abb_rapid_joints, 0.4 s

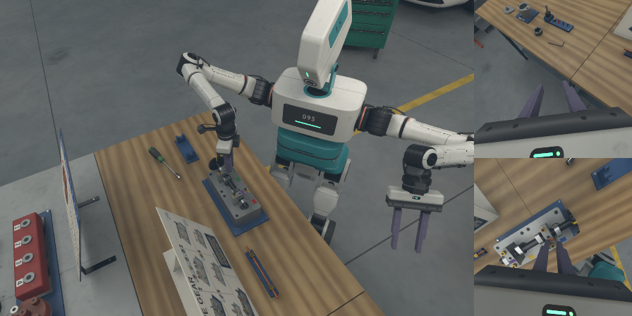R joints 139 50 -122 117 -60 84 131, 376 -225 132, -1 0 -100, -96 -27 1, 18. L joints 123 76 -97 118 -102 91 50, 485 399 192, 54 19 -82, 20 -97 -10, 50. Torso joints 313. Base. Camera 1046 186 1025, -59 -33 -73, -44 90 -5
T_ROB_R: MoveAbsJ [138.6,49.8,-122.1,116.9,-60.0,84.4,130.9], vmax, fine, tool0;
T_ROB_R: g_MoveTo 18.3;
T_ROB_L: MoveAbsJ [123.1,75.6,-97.4,118.1,-101.8,91.0,50.0], vmax, fine, tool0;
T_ROB_L: g_MoveTo 49.9;
Set_torso [313.0];
Set_base [0.0,0.0,0.0];

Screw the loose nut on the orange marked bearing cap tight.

T_ROB_R: MoveAbsJ [133.0,51.8,-115.1,116.7,-62.4,88.1,81.7], vmax, fine, tool0;
T_ROB_L: MoveAbsJ [123.1,75.5,-97.4,118.1,-101.7,91.0,50.0], vmax, fine, tool0;
